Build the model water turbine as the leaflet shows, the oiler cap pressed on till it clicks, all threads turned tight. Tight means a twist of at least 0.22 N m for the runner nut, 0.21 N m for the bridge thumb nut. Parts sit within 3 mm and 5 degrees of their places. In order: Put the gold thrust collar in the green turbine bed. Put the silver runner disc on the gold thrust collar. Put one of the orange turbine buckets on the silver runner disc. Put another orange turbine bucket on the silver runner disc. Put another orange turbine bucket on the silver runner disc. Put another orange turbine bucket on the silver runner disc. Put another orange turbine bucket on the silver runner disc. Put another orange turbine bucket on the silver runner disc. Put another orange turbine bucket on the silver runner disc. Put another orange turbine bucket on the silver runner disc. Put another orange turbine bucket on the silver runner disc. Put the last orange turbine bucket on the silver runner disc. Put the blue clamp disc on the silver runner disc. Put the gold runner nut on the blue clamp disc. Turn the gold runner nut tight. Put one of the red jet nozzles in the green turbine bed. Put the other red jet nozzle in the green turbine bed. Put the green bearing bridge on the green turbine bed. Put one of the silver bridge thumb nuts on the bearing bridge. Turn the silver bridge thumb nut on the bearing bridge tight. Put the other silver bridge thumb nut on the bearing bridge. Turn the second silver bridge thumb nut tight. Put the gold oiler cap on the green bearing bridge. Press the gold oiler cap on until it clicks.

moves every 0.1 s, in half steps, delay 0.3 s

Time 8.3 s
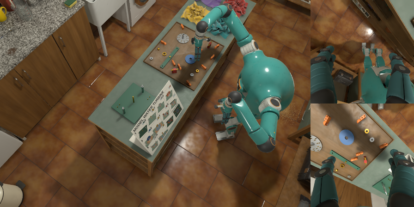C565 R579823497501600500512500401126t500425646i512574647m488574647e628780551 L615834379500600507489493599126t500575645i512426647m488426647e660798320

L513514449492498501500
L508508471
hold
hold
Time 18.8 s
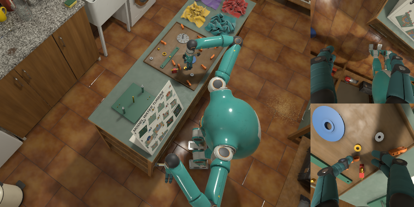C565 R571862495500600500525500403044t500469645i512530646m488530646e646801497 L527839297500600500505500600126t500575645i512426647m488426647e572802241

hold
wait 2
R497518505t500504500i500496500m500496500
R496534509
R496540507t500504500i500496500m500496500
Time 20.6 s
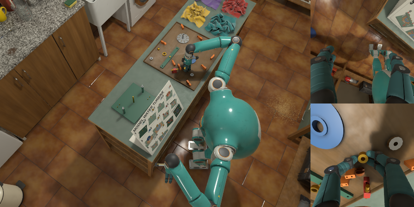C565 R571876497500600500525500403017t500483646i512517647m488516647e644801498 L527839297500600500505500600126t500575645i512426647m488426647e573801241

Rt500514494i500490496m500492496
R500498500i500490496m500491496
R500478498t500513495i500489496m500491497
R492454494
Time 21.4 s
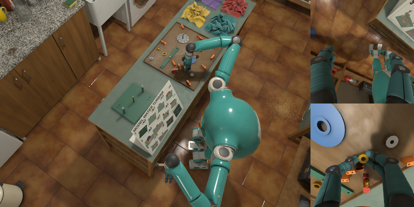C565 R570869496500600500525500403013t500485645i512515647m488514646e642800499 L528839297500600500505500600126t500575645i512426647m488426647e572801241

R414472436
R412476433
R412478433
R412478433
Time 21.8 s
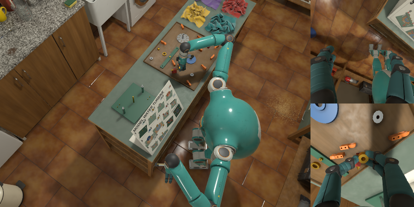C565 R553858485500600500525500403013t500485645i512515647m488514646e622801505 L527839297500600500505500600126t500575645i512426647m488426647e572802241

R410478435
R412478435
R414478435e387508468
R412478435e393502458
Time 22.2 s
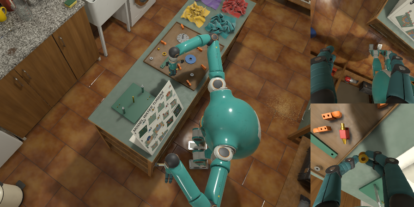C565 R534854470501600500525500403013t500485645i512515647m488514646e595804505 L527839297500600500505500600126t500575645i512426647m488426647e572802241

R412478435e399500450
R412480433e403498441
R412480433e410496434
R412482433
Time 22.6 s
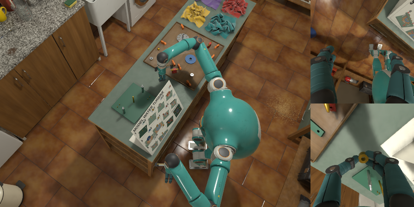C565 R514849455501600500525500403013t500485645i512515647m488514646e571805496 L527839297500600500505500600126t500575645i512426647m488426647e572802241

R412486433
R410492434
R413498437
R417502438
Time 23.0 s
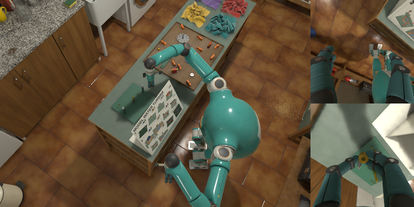C565 R495845440501600500525500403013t500485645i512515647m488514646e551804479 L527839297500600500505500600126t500575645i512426647m488426647e572802241

R429510447
R445522462
R468526479
R486526493
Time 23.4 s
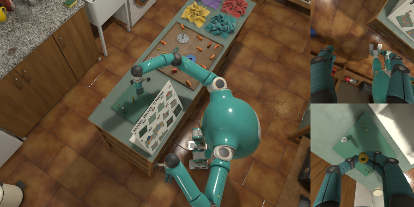C565 R476845426501600500525500403013t500485645i512515647m488514646e538805458 L527839297500600500505500600126t500575645i512426647m488426647e572802241

R496516499
R500506500
hold
hold
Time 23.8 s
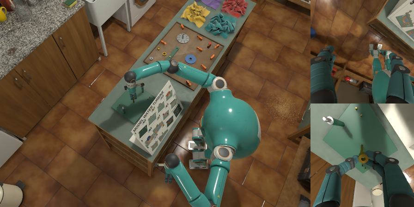C565 R470850422501600500525500403013t500485645i512515647m488514646e536807453 L527839297500600500505500600126t500575645i512426647m488426647e572802241

hold
R499506504498500499500
R499510506495500497500
R499514506497500497500i500488495m500492497
R499518502
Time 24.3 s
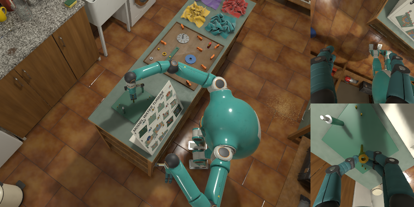C565 R470851422500600500525500403013t500485645i512515647m488514646e536807453 L527839297500600500505500600126t500575645i512426647m488426647e572802241

R500532500
R500546500t500510496i500490496m500493498
R498556500t500508497i500491496m500495498
R498560500
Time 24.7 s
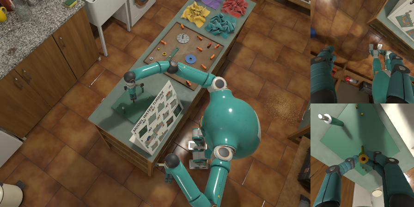C565 R470854423502600498525498403013t500485645i512515647m488514646e536810454 L527839297500600500505500600126t500575645i512426647m488426647e572802241

R500560500
R500556500i500491497
R498544500
R498528500
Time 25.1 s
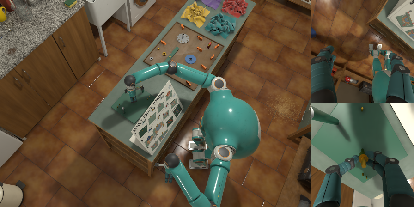C565 R470867423502600498525498403013t500484645i512515646m488514646e536816457 L528839297500600500505500600126t500575645i512426647m488426647e572802241

R500514500
Rt500510496i500490496m500494498
Rt500509497
Rt500510496i500489496m500493498
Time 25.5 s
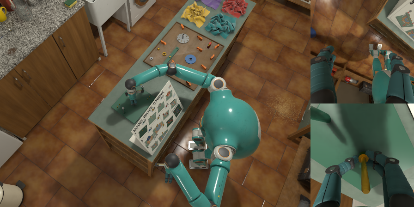C565 R470875423502600498525498403013t500484645i512516646m488514646e535820457 L528839297500600500505500600126t500575645i512426647m488426647e572802241

Rt500512496
Rt500512495i500488495m500492497
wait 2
Rt500506498i500494498m500496499
R498500500t500500501i500500501m500500501
Rt500498500i500502500m500502500
R500496500t500497500i500502500m500503500
R500486500t500496499i500503499m500504499
R500476500t500494500i500506500m500507500
R500482500
R500494500i500503500
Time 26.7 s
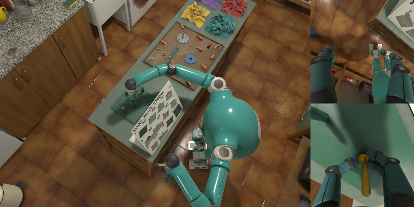C565 R470875423502600498525498403018t500482646i512518647m488517646e535819457 L527839297500600500505500600126t500575645i512426647m488426647e572802241

hold
Rt500499500
R500496500
R500478500
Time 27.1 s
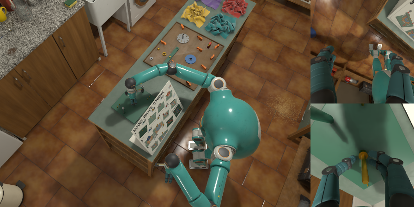C565 R470872423502600498525498403029t500477646i512523646m488523646e535818457 L527839297500600500505500600126t500575645i512426647m488426647e572802241

R502454501
R505426505
R509408512
R524412531
R542430554
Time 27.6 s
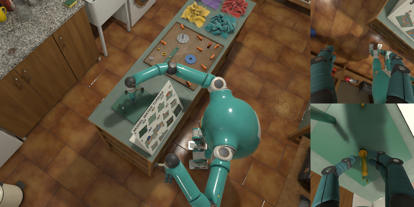C565 R470865423502600498525498403029t500476646i512523646m488523646e536813457 L527839297500600500505500600126t500575645i512426647m488426647e572802241

R555454575
R564476583
R566488587
R566492587
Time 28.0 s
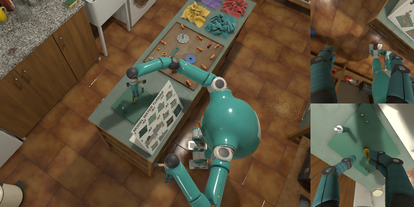C565 R477847432502600498525498403029t500476646i512523646m488523647e542806467 L527839297500600500505500600126t500575645i512426647m488426647e572802241

R566496585e571492573
R566498587
R564500585500500500500
R565502587
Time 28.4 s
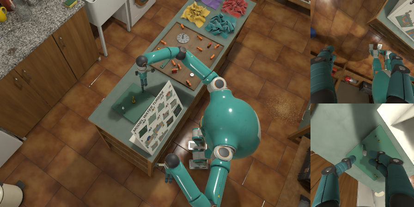C565 R491844451502600498525498403029t500476646i512523646m488523647e557805486 L527839297500600500505500600126t500575645i512426647m488426647e572802241

R564500585
R566500587
R566500587
R566500587
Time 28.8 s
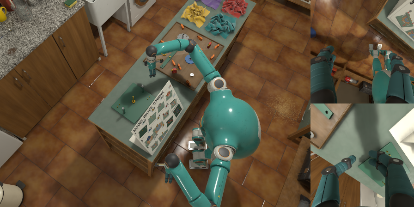C565 R506844470501600498525498403029t500476646i512523646m488523647e575805498 L527839297500600500505500600126t500575645i512426647m488426647e573802241

R564500585502500500500
R564500585
R566500587
R566500587500500500500
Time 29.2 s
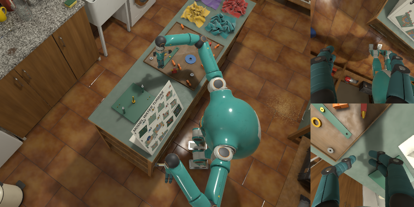C565 R520844490501600498525498403029t500476646i512523646m488523647e593804505 L528839297500600500505500600126t500575645i512426647m488426647e573802241

R565500587
R565500587
R566500587e553500499
R566500585
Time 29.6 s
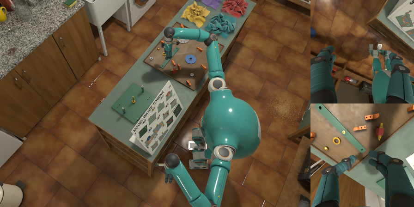C565 R535844509501600499525499403029t500476646i512523646m488523647e609802506 L528839297500600500505500600126t500575645i512426647m488426647e573802241

R564500585
R565502587502500500500
R566500587
R566500587502500501500
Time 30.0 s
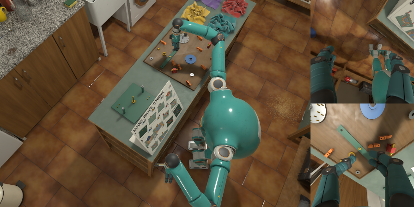C565 R549844528501600499525498403029t500476646i512523646m488523647e619802506 L528839297500600500505500600126t500575645i512426647m488426647e573801241

R566500587
R566500587
R564500585e484508504
R559502580e475510506
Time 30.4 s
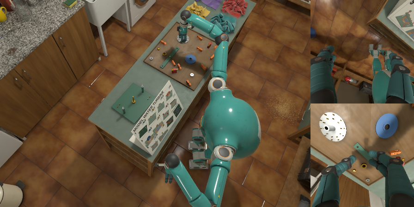C565 R564844547500600499525499403029t500476646i512523646m488523647e623801505 L528839297500600500505500600126t500575645i512426647m488426647e573801241

R550502568e468508506
R537500549
R518500524502500500500
hold
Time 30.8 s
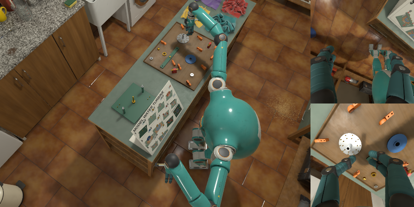C565 R578844565500600499525499403029t500476646i512523646m488523647e618802506 L527839297500600500505500600126t500575645i512426647m488426647e573802241

hold
B499499501
B496494507
B492487516
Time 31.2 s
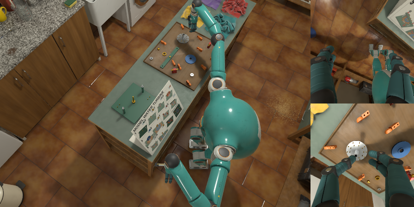C565 R581844570500600500525500403029t500476646i512523646m488523647e616803506 L527839297500600500505500600126t500575645i512426647m488426647e572802241

B488480525
B487478527
B489481523
B494490512
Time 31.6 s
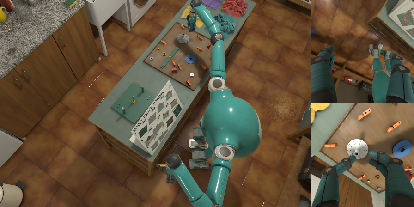C565 R577843572500600500528500404029t500476646i512523646m488523647e613803510 L532840297500600500502500600126t500575645i512426647m488426647e582802244

hold
hold
hold
hold
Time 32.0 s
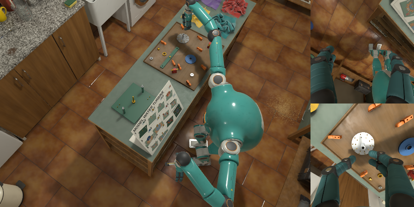C565 R571844576500600500534500406029t500476646i512523646m488523647e611803515 L541839299500600500497500600126t500575645i512426647m488426647e591802247

hold
hold
hold
R500524500500498500500t500495500i500505500m500505500
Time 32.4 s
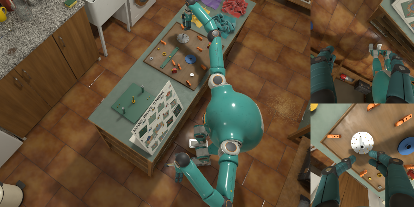C565 R571844575500600500534500406029t500476646i512523646m488523647e611803514 L541839299500600500497500600126t500575645i512426647m488426647e590802247

R500548500500496500500
R500562500500494498500
R500564500500494498500
R498554500
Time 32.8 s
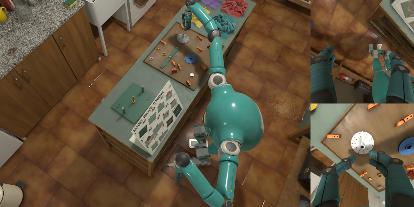C565 R570847575500600500535500406034t500474646i512525647m488525647e612803514 L541839298500600500497500600126t500575645i512426647m488426647e590802247

R500536500
R500516500
R500504500
hold
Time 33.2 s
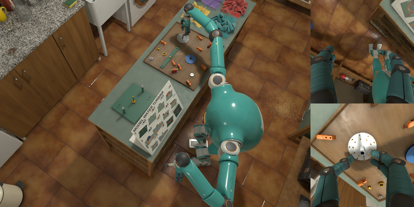C565 R570860575501600500538499407039t500471646i512528647m488528647e614804515 L541839299500600500497500600126t500575645i512426647m488426647e590802247

hold
hold
R502512500t500505500i500495500m500495500
R502522500502498500500
R502528500t500505500i500495500m500495500
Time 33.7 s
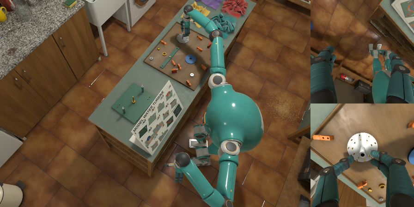C565 R570861575501600500537499407039t500471646i512528647m488528647e614804515 L541839299500600500497500600126t500575645i512426647m488426647e590802247

R502526500t500505500i500495500m500495500
R500520500t500505500i500495500m500495500
R500514500t500505500i500495500m500495500
R500508500t500505500i500495500m500495500
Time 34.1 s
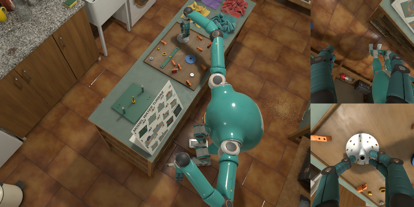C565 R571866575501600501538500408028t500477646i512522647m488522647e615804515 L541839299500600500497500600126t500575645i512426647m488426647e590802247

R500504500t500505500i500495500m500495500
Rt500505500i500495500m500495500
Rt500501500i500495500m500495500
Rt500499500i500495500m500495500
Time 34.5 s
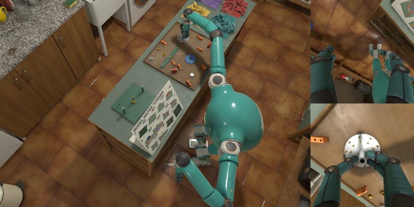C565 R571869575501600501538500408016t500483646i512516647m488516647e615804515 L541839299500600500497500600126t500575645i512426647m488426647e590802247

Ri500495500m500495500
Rt500505498i500498499m500498499
Rt500514495i500493497m500493497
Rt500521491i500487494m500487494
Rt500521490i500485493m500485493
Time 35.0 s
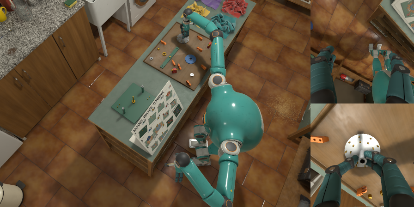C565 R571869575501600501538500408010t500483646i512511647m488511647e615804515 L541839298500600500497500600126t500575645i512426647m488426647e590802247

R500496500t500520490i500483492m500484492
R498476498
R495456491m500484493
R478448465500502500500e520496497
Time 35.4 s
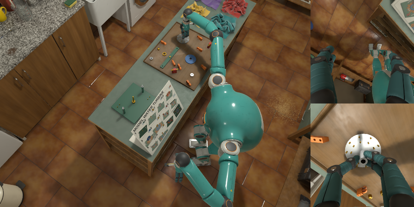C565 R571869575501600501538500408006t500487645i512511646m488511646e615804515 L541839299500600500497500600126t500575645i512426647m488426647e590802247

R460450437500504500500
R447460419500504500500
R444474414500504500500
R440482412498506500500
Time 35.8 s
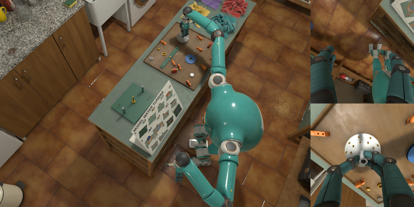C565 R566859567501600501537500407006t500487645i512511646m488510646e618803514 L541839299500600500497500600126t500575645i512426647m488426647e590802247

R442482410498506500500
R439480408498504500500e484504502
R440480410498504500500e476506504
R440480410498504500500e468504503
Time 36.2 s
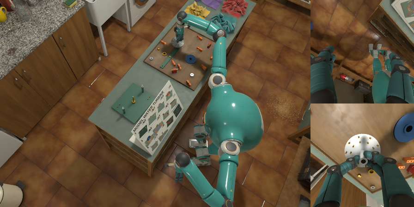C565 R553854548501600501533501406006t500487645i512511646m488510646e619801514 L541839299500600500497500600126t500575645i512426647m488426647e590802247

R442482410500506500500
R440482410500506500500
R442480410498504500500
R442480410498504500500
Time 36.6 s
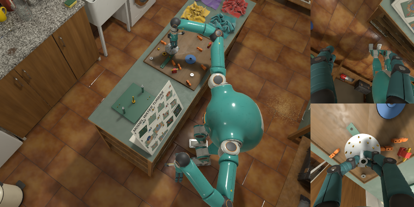C565 R540850528501600501530501405006t500487645i512511646m488510646e612802514 L541839299500600500497500600126t500575645i512426647m488426647e590802247

R442480412498506500500
R440480410
R440480410500504500500
R440482410500506500500
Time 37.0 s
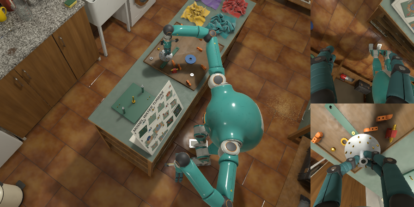C565 R527846508501600501526500403006t500487645i512511646m488510646e599803513 L541839299500600500497500600126t500575645i512426647m488426647e590802247

R442482412
R442480412500504500500e422496466
R442480412500506500500e421492458
R442480410500506500500e422494451
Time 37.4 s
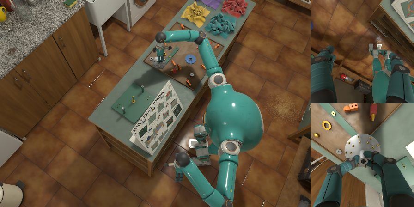C565 R514842488501600501523500403006t500487645i512511646m488510646e582804509 L540839299500600500497500600126t500575645i512426647m488426647e590802247

R442482410498504500500e425496447
R440482410498504502500e428492440
R440484412500504502500e429490432
R442488412500504500500e438482427
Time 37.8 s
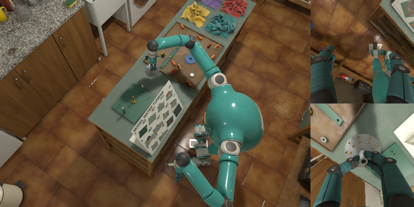C565 R501838469501600500519500402006t500487645i512511646m488510646e564803498 L540839299500600500497500600126t500575645i512426647m488426647e590802247

R442494410500506500500e441482420
R439496408500506502500e442486412
R442500410500504502500
R442500412500504502500
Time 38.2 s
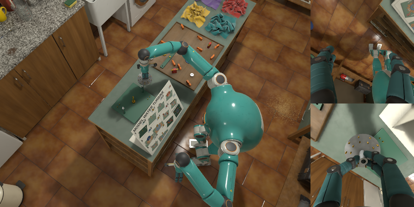C565 R487836449502600500515500401006t500487645i512511646m488510646e550800481 L541839299500600500497500600126t500575645i512426647m488426647e590802247

R445504417500504500500
R455514432500504500500
R468526450
R482530474
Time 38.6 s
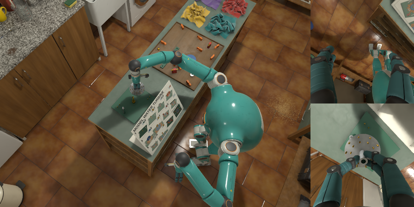C565 R475837430502600501512500401006t500487645i512511646m488510646e539799459 L541839299500600500497500600126t500575645i512426647m488426647e590802247

R495526493
R500514500498500502500
R500502500
hold
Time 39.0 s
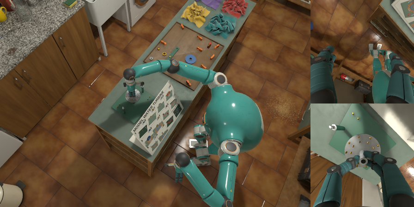C565 R470843423502600501511501401006t500487645i512511646m488510646e536802450 L540839299500600500497500600126t500575645i512426647m488426647e590802247

hold
hold
hold
R501504504498506500500
